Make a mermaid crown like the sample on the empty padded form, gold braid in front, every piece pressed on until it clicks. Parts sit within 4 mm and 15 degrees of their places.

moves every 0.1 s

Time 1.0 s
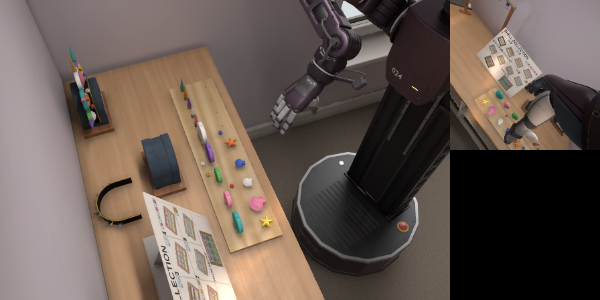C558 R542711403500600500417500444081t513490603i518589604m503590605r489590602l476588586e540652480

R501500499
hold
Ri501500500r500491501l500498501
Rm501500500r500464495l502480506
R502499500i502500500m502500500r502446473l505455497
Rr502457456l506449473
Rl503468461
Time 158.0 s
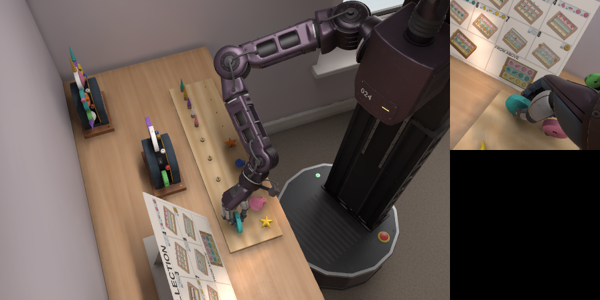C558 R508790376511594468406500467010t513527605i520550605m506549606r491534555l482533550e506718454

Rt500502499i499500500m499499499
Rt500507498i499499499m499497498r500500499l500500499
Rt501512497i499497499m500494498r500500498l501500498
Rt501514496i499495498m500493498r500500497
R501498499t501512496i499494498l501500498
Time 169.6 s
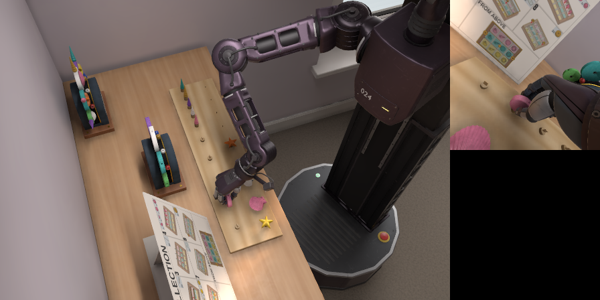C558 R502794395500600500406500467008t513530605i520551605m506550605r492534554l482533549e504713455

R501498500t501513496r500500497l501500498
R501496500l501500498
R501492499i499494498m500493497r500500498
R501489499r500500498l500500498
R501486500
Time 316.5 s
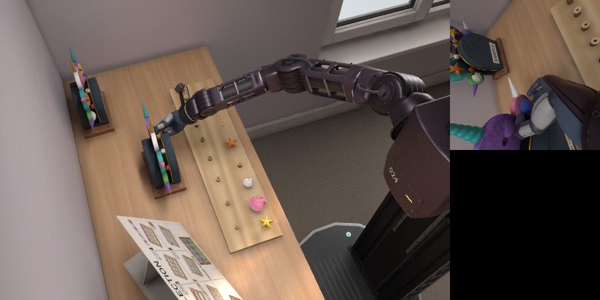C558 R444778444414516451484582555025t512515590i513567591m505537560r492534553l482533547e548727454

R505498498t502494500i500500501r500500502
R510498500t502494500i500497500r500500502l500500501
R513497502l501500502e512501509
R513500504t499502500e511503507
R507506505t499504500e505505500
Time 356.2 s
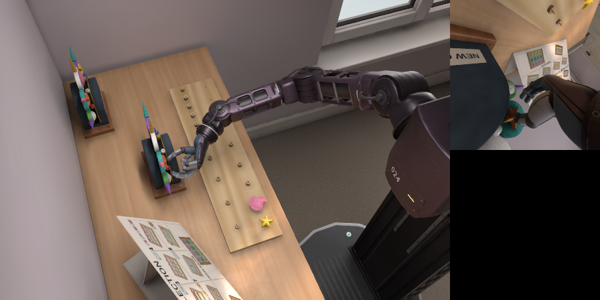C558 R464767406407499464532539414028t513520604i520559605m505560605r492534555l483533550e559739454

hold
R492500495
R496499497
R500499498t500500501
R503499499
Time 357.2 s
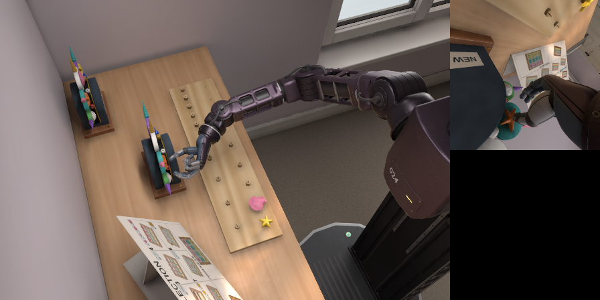C558 R465767406407499464533539414028t513519605i520559605m505560605r492534555l483533550e561738455

Rt500500499
hold
R499499499
R496499498
R494500497
R494500496
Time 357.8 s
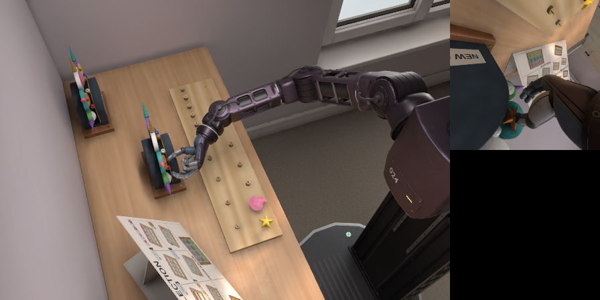C558 R464767406407499464533539414028t512519604i520559605m505560605r492534555l483533550e560739454

R494499496
R491500496t500500501
R489500495t500499501
R487500494
R486500493
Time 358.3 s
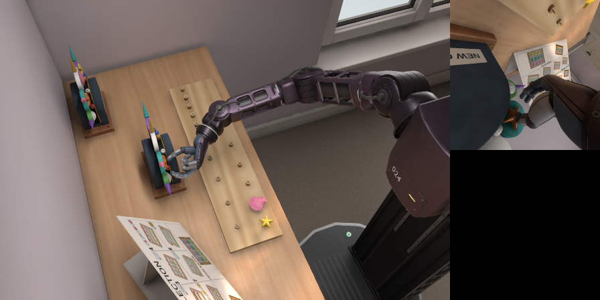C558 R463767406406499465532539414026t512521603i520559605m505560605r492534555l483533550e558739453

Rt501497502
R489500494
R495500496t502496502
R499499497
R502499499
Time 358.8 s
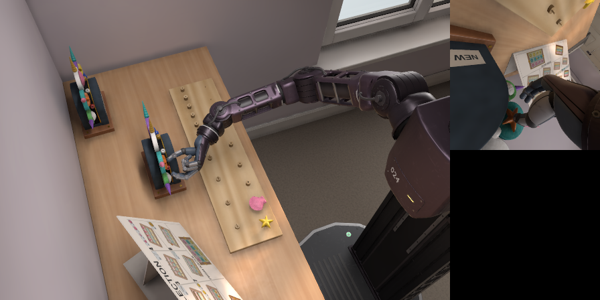C558 R464767406406499465532539414029t512518605i520559605m505560605r492534555l483533550e559739454

R504499500t502498501
R504499500
R504499500t501500500
Rt499502499
hold
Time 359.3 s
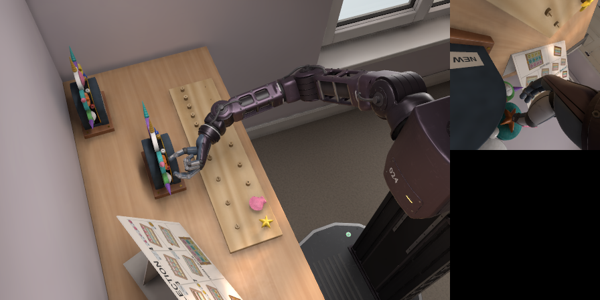C558 R465767406407499464533539414030t514518605i520559605m505560605r492534555l483533550e561738455

hold
hold
R504499501t500493500i500507500m500507500
R508499502501500499500
R511500501501501495500m500505500
R512501500502501490500
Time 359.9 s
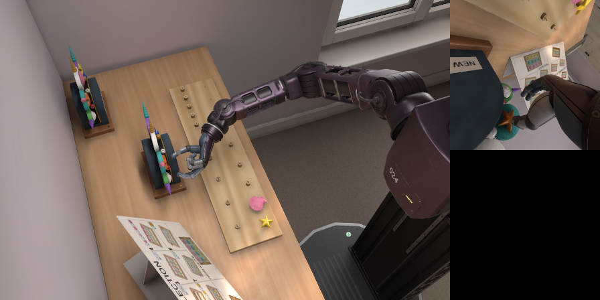C558 R468767407407502464534539414041t513513605i520566605m505566605r492534555l483533550e563737458

R512502498503500486500
R513504495504500483500
R513505493504501481500
R514506492504501481500
R515507490504501482500
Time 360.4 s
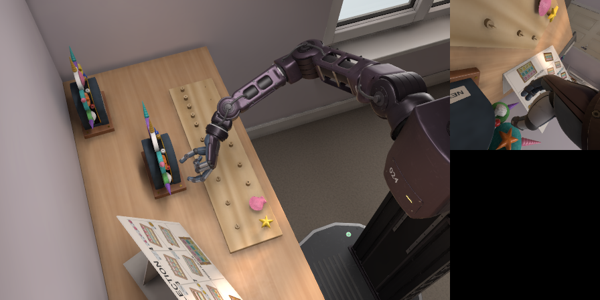C558 R475771405412533467544532416042t513512605i520566605m505566605r492534555l483533550e558723465

R517507489504501482500
R518506488504501481500
R519507487504500481500
R520507486504501481500
R523507485505501481500
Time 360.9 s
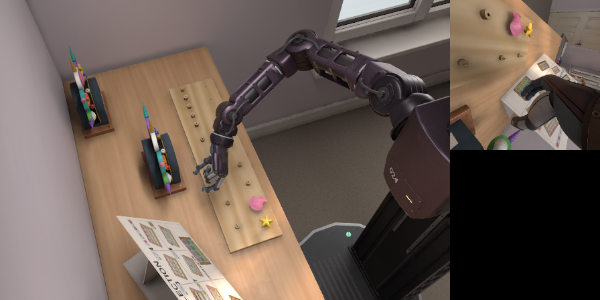C558 R485776399427562472551522417042t513512605i520566605m505566605r492534555l483533550e553716465

R524506484505501481500
R525506484505501482500
R528507483505501482500
R530507482505501481500
R531506482505502481500
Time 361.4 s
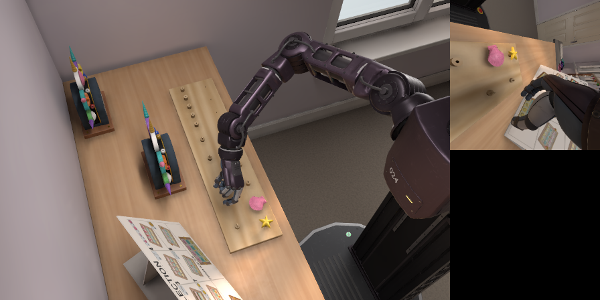C558 R500780391452585480556512418042t513512605i520566605m505566605r492534555l483533550e549716462

R533505481505502482500
R535505480505501482500
R537506480506501482500
R538506480506502482500
R537506482506502482500
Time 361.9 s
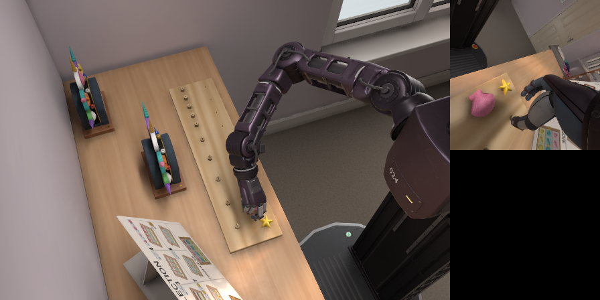C558 R519784381482598491555502417042t513512605i520566605m505566605r492534555l483533550e545720456

R530506485505502485500
R521505490504502489500
R512504494502501492500
R507504497501501495500
R503503498
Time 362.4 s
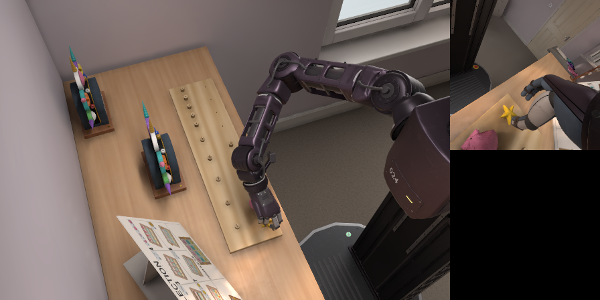C558 R530787377501600497553497415042t513512605i520566605m505566605r492534555l483533550e543724452

hold
hold
hold
R501507500
R502513499500499500500
R502515499
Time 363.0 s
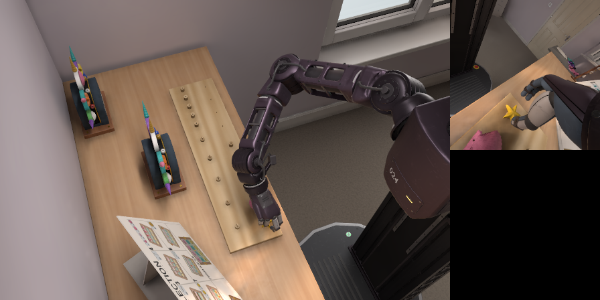C558 R530790377502600497553497415042t513512605i520566605m505566605r492534555l483533550e544726451

R500515499
R500512500
R501509500
R501506499
hold
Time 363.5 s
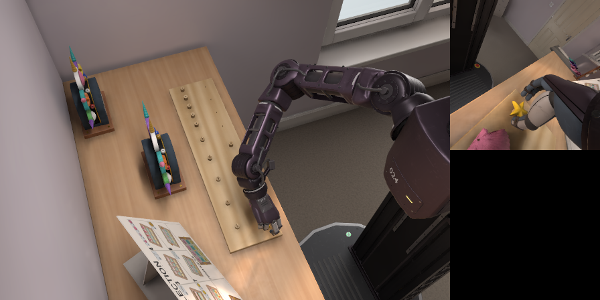C558 R530796377502600497553496415042t513512605i520566605m505566605r492534555l483533550e544729450

R500501499
hold
hold
hold
Rt500506500i500495500m500495500
hold
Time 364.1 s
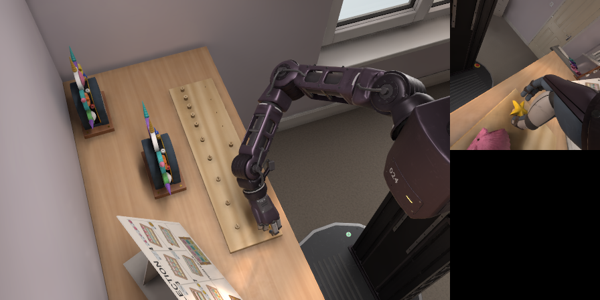C558 R530796377502600497553497415037t513514605i520564605m505564605r492534555l483533550e544729450

Ri500495500m500495500
Rt500505500i500496500m500495500
Rt500504500i500496500m500495500
Rt500500499i500496500m500495500
R501500499t500499500i500496500m500495500
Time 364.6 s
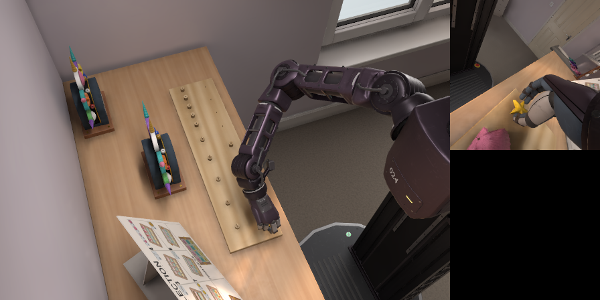C558 R530796377502600497553497415027t513518605i520558605m505557605r492534555l483533550e544729450

Ri500496500m500495500
Ri500496500m500495500
Ri500496500m500494500
Ri500496500m500494500
Ri500496500m500494499
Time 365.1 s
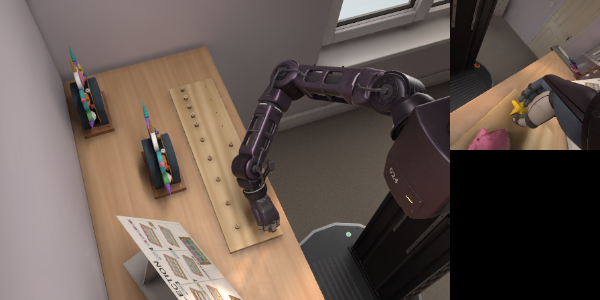C558 R530796377502600497553497415022t512517605i520552605m505550606r492534555l483533550e544729450

Ri500496500m500493499
Ri500495500m500494499
Ri500495500m500494499
Ri500494500
Ri500494500
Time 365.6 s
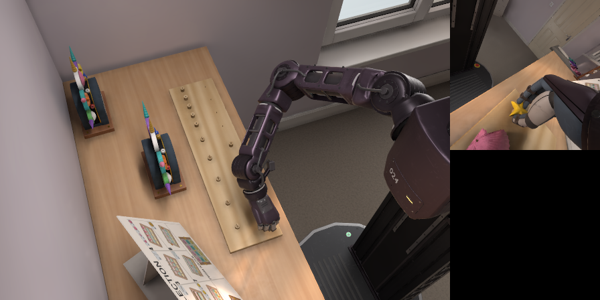C558 R530796376502600497553496415018t512516605i520547606m506546607r492534555l483533550e544729449

Rt501509499i499497499m499496498
Rt501514497i498496497m499494496r500500498l500500498
hold
R501499500t501511498i499497498m500495497r500500497
R501497499t501508499i499497499m500495498l500500498
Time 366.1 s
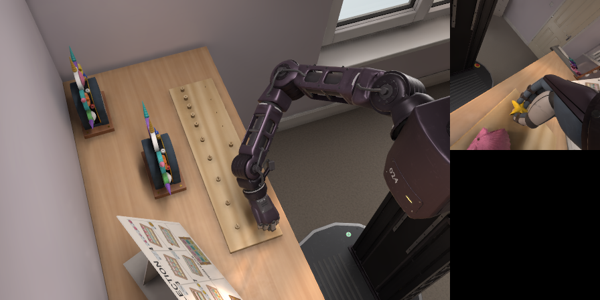C558 R530796377502600497553497415015t513519605i520546605m505546606r492534553l482533548e544729450

R501495499r500500498
R501493500r500500498l500500498
R501491500r500500498l500501499
R501489499
R498488500498501501500
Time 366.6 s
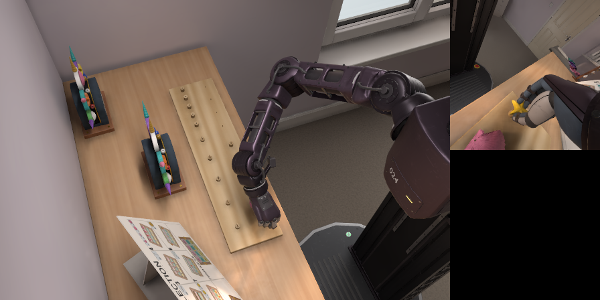C558 R530792377501600497553496415016t513518605i520547605m505546606r492534550l482534546e544727451

R495488502495502503500t500509498r500501499l500501499
R490489505492503505500
R484489508489504506500
R478489510487504507500
R475490511487505507500
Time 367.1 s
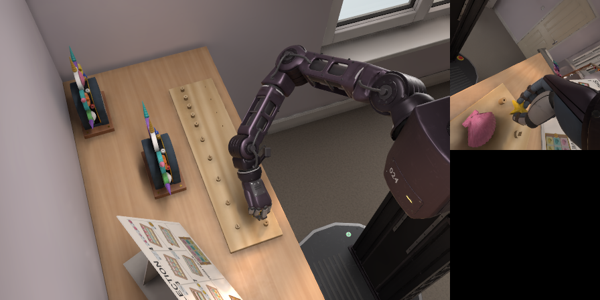C558 R522786380491597479548486414015t513519605i520547606m505546606r492534550l482534545e548723457

R477491509489505506500
R483494507492504505500
R490496504495503503500
R496498501
hold
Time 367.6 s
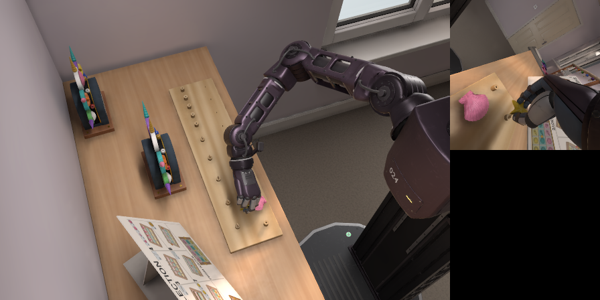C558 R515783383484594469545479413015t513519605i520547606m505546606r492534550l482534545e551722460

hold
hold
B500494500
B500484500
B500472500
R499501503 B500461500
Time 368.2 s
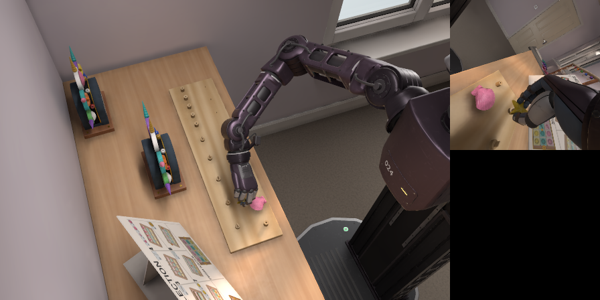C558 R513783388484594469545479413015t513519605i520547606m505546606r492534550l482534545e548722466

B500453500
B499449501
B499446501
B500447500
B500449500
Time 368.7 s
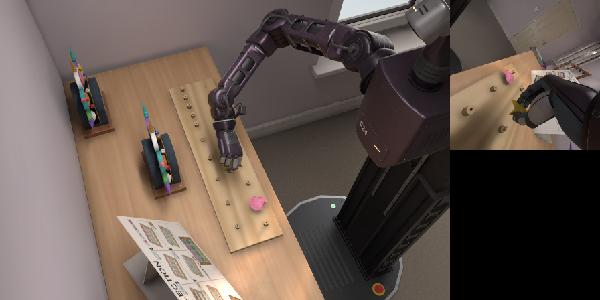C558 R503783418484594469545479413015t513519605i520547606m505546606r492534550l482534545e539722492

B500455500
B500463501
B500473500
B500484500
hold
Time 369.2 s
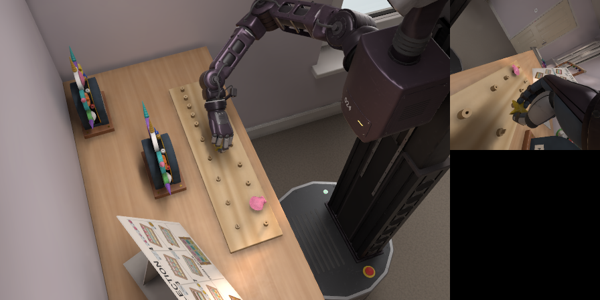C558 R497783432484594469545479413015t513519605i520547606m505546606r492534550l482534545e533722509

hold
hold
hold
hold
hold
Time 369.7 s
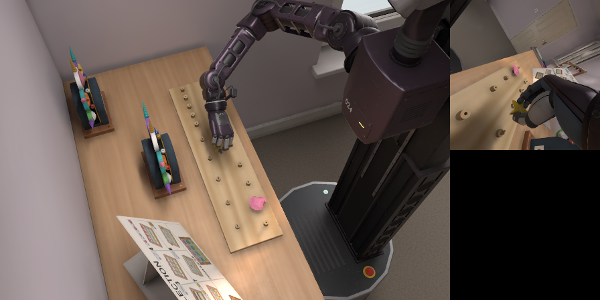C558 R497783432484594469545479413015t513519605i520547606m505546606r492534550l482534545e533722509

hold
hold
R494498502497502502500
R487495506493504504500
R480493510489506505500
